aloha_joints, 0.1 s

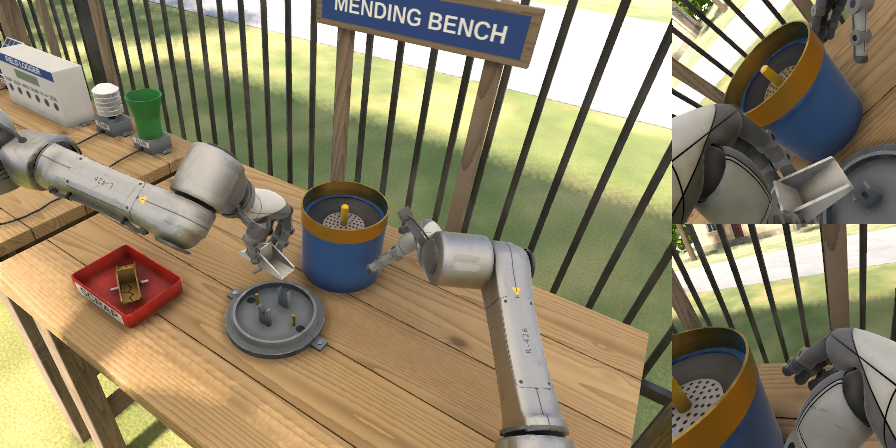R joints 51 52 -25 80 -109 55 -127, 774 -207 94, 17 70 -69, 97 -25 -1, 104, tips 9 -10 133, 25 112 135, 6 113 135, -11 113 131. L joints 94 39 -77 112 59 -84 78, 649 -20 112, 5 13 -99, -97 25 -1, 29, tips 15 -26 134, 25 -71 135, 6 -71 135, -11 -67 131. Torso joints 511. Base. Camera 107 -357 640, 75 29 -59, 40 -92 5
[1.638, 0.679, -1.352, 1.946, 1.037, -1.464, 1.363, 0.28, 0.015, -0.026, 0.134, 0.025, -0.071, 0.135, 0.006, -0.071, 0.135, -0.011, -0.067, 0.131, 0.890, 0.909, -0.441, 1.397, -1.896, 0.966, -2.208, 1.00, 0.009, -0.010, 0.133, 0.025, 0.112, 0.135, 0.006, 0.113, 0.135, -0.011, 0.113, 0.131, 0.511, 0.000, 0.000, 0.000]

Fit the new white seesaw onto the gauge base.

[1.667, 0.601, -1.345, 1.987, 1.059, -1.568, 1.503, 0.13, 0.016, -0.048, 0.128, 0.024, -0.058, 0.131, 0.006, -0.064, 0.132, -0.011, -0.064, 0.130, 0.891, 0.908, -0.441, 1.397, -1.897, 0.965, -2.207, 1.00, 0.009, -0.009, 0.133, 0.025, 0.113, 0.135, 0.007, 0.113, 0.135, -0.011, 0.113, 0.131, 0.511, 0.000, 0.000, 0.000]
